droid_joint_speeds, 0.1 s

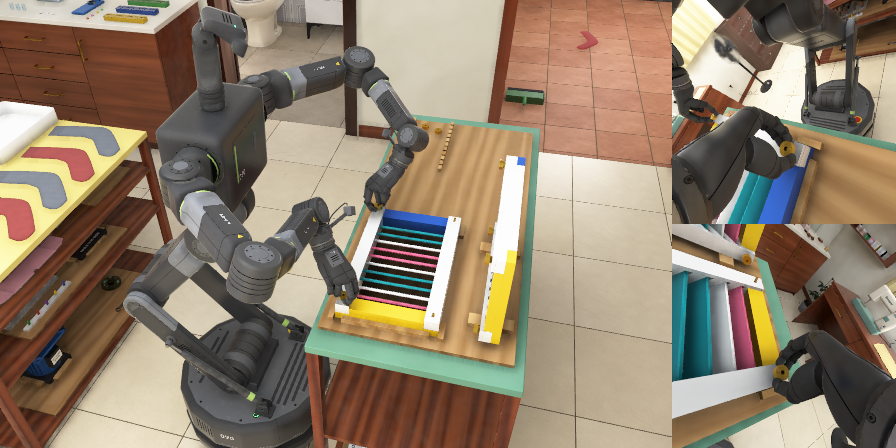R joints 88 42 -107 130 46 -101 130, 385 -186 78, 1 1 -100, 78 -63 0, 18, tips 16 31 124, 24 63 124, 7 64 125, -10 43 56, -22 42 51. L joints 96 48 -112 95 130 -71 -100, 385 194 80, 1 -1 -100, 68 73 0, 18, tips 16 -31 124, 24 -63 125, 6 -64 125, -10 -43 56, -22 -42 51. Torso joints 293. Base. Camera 697 -1221 1171, -23 74 -63, 96 28 -3

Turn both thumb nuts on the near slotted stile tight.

[0.46, -0.56, -0.37, -0.70, 1.45, -0.13, 1.83, 0.98, 0.000, 0.000, 0.000, 0.000, 0.000, 0.000, 0.000, 0.000, 0.000, 0.000, 0.000, 0.000, 0.000, 0.000, 0.000, 0.01, -0.57, -0.01, -0.27, -0.34, -0.93, -1.38, 0.97, 0.000, 0.000, 0.000, 0.000, 0.000, 0.000, 0.000, 0.000, 0.000, 0.000, 0.000, 0.000, 0.000, 0.000, 0.000, -0.003, 0.000, 0.000, 0.00]
